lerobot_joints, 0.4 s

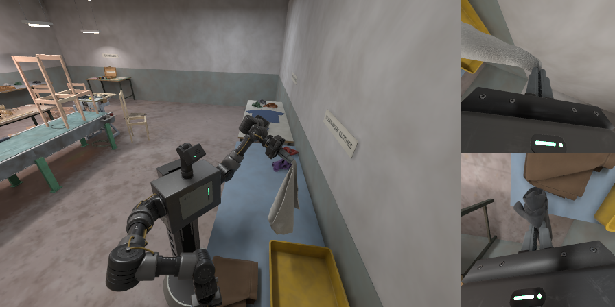R joints 117 29 -118 102 -72 20 6, 535 -244 239, 0 0 -100, 45 89 0, 8. L joints 170 44 -107 117 -77 0 72, 485 296 711, 95 0 -31, 31 0 95, 3. Torso joints 752. Base. Camera 840 -426 1180, -62 60 -50, 68 73 2
{"right_j1.pos": 116.7, "right_j2.pos": 29.5, "right_j3.pos": -117.6, "right_j4.pos": 101.7, "right_j5.pos": -71.9, "right_j6.pos": 19.7, "right_j7.pos": 6.3, "right_grip.pos": 7, "left_j1.pos": 169.6, "left_j2.pos": 44.1, "left_j3.pos": -107.2, "left_j4.pos": 116.8, "left_j5.pos": -76.9, "left_j6.pos": -0.3, "left_j7.pos": 72.1, "left_grip.pos": 2, "t1.pos": 751.6, "forward.pos": 0.0, "left.pos": 0.0, "turn_left.pos": 0.0}

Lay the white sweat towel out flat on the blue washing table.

{"right_j1.pos": 116.7, "right_j2.pos": 29.4, "right_j3.pos": -117.6, "right_j4.pos": 101.7, "right_j5.pos": -71.9, "right_j6.pos": 19.6, "right_j7.pos": 6.2, "right_grip.pos": 5, "left_j1.pos": 169.5, "left_j2.pos": 44.1, "left_j3.pos": -107.3, "left_j4.pos": 116.7, "left_j5.pos": -76.9, "left_j6.pos": -0.3, "left_j7.pos": 72.1, "left_grip.pos": 1, "t1.pos": 751.7, "forward.pos": 33.3, "left.pos": 3.5, "turn_left.pos": 12.1}
